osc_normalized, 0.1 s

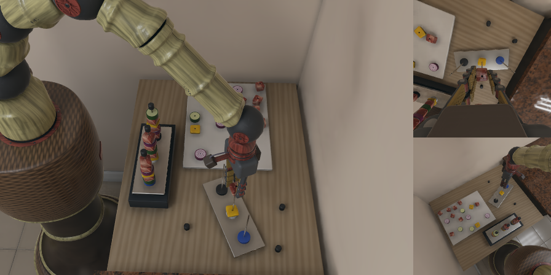R 601 -263 184, 1 0 -100, 23 -97 0, 29. Base. Camera 439 -770 1138, 9 58 -81, 99 -13 1

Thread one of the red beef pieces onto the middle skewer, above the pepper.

[-0.003, 0.000, -0.111, 0.000, 0.000, 0.000, 0.59, 0.000, 0.000, 0.000]
